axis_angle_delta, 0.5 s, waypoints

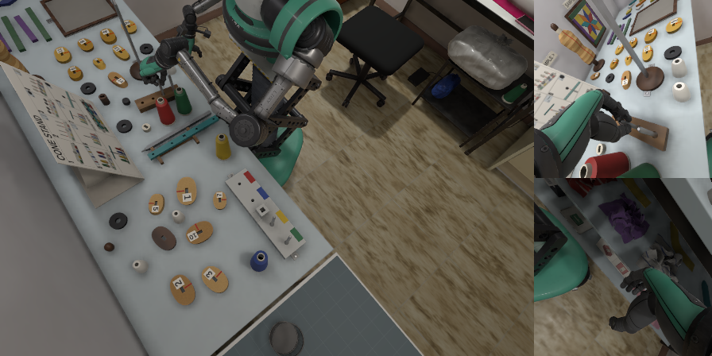R 114 -367 624, -34 -8 -94, 91 25 -35, 60, tips 15 9 124, 21 84 125, 4 85 125, -12 85 122, -28 86 109. L 364 -148 850, 1 0 -100, -63 78 -1, 2, tips 15 -37 125, 24 -53 126, 7 -55 126, -10 -40 66, -21 -39 60. Base. Camera 566 634 1698, -30 -28 -91, -79 61 7

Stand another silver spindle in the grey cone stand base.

right position: 0.0 0.0 0.0; gripper: 6.0; thumb: 0.0 0.0 0.0; index: 0.0 0.1 0.0; middle: 0.0 0.0 0.0; ring: 0.0 -0.1 0.0
left position: 0.0 0.0 0.8; gripper: 0.0; thumb: 0.0 -0.7 -0.2; index: -0.2 0.3 -0.2; middle: 0.0 0.3 -0.2; ring: 0.0 0.0 -0.5; little: 0.1 -0.1 -0.4
base: 0.0 0.0 0.0
